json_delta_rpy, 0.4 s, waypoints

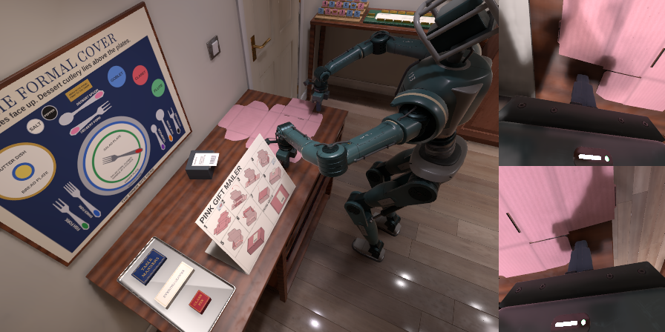R 516 -37 17, 0 -1 -100, 18 -98 1, 0. L 437 387 18, 0 0 -100, 18 -98 0, 0. Base. Camera -29 1055 978, 48 -45 -76, -77 -63 -11

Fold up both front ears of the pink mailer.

{"right": {"position": {"x": -0.3, "y": 1.4, "z": -10.4}, "rotation": {"roll": 0.0, "pitch": -0.2, "yaw": 0.0}}, "left": {"position": {"x": 0.1, "y": -2.0, "z": -9.7}, "rotation": {"roll": 0.0, "pitch": -0.1, "yaw": 0.0}}, "base": {"forward": 0.1, "left": -0.2, "turn_left": 0.0}}
